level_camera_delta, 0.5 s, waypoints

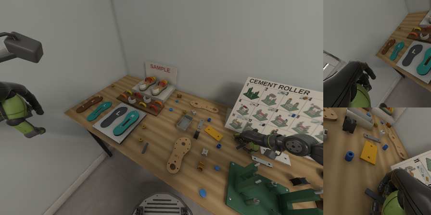R 415 542 263, 0 100 -1, -40 1 92, 11, tips 17 28 106, 17 66 108, 6 44 74, -10 40 66, -21 39 60. L -296 210 165, 0 100 0, 63 0 -78, 38, tips 15 -10 115, 15 -84 116, 6 -44 74, -10 -40 66, -21 -39 59. Base. Head 1 44. Camera 542, 0 70 72, 100 0 0

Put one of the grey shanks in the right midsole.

R500500500500500500491t500504500i501490500m500501500r500500499l500500500 L500500500500500500499t500499500i500501500m500500500r500500500l501501499 B500500500
